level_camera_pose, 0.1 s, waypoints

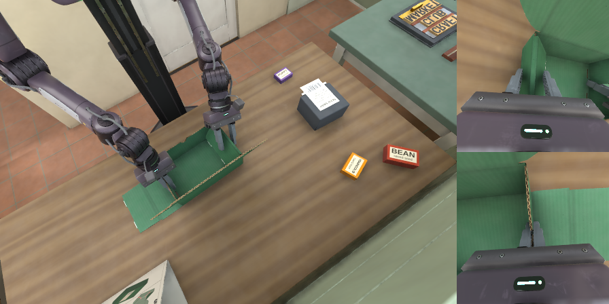R -259 714 205, 24 91 -34, -82 0 -57, 3. L -68 676 336, 9 79 -61, -77 -33 -54, 40. Base. Camera 732, -9 91 41, 100 9 0
R435678301524591466418500443003 L483669334509579439423467446040 B500500500

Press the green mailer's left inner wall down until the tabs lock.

R435681302522592468418500443004 L483672334514582445421476444040 B500500499
